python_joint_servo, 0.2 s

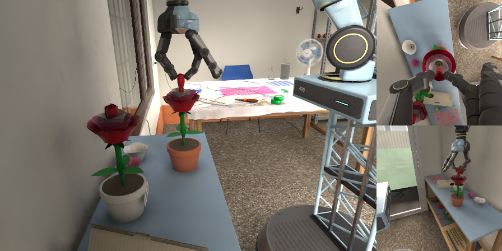R joints 36 22 50 110 -20 57 -137, 636 51 1110, 0 0 -100, -94 34 0, 20, tips 0 -23 175, 30 108 170, 0 20 178, -30 106 170. Torso joints 510. Camera 721 787 1213, -13 -93 -34, -99 15 -4
arm.servo_j([0.621, 0.387, 0.871, 1.915, -0.353, 0.996, -2.388])
arm.gripper.move(0.020)
arm.move_thumb(0.000, -0.023, 0.175)
arm.move_index(0.030, 0.108, 0.170)
arm.move_middle(0.000, 0.020, 0.178)
arm.move_ring(-0.030, 0.106, 0.170)
torso.move(0.510)

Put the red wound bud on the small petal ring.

arm.servo_j([0.613, 0.398, 0.864, 1.924, -0.365, 0.980, -2.378])
arm.gripper.move(0.005)
arm.move_thumb(0.000, -0.020, 0.174)
arm.move_index(0.030, 0.114, 0.166)
arm.move_middle(0.000, 0.015, 0.176)
